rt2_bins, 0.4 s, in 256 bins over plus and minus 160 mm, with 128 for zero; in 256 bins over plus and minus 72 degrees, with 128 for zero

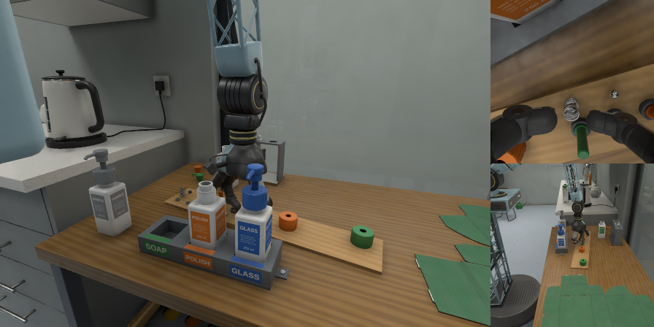R 621 -8 36, 0 0 -100, 50 87 0, 28, tips 0 -27 158, 30 122 159, 0 24 160, -30 125 157. Base. Camera 130 -193 339, 89 33 -32, 35 -94 0

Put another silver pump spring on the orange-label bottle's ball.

0 129 129 119 128 128 128 207 128 128 128 128 128 128 128 128 128 128 128 128 128 128 128
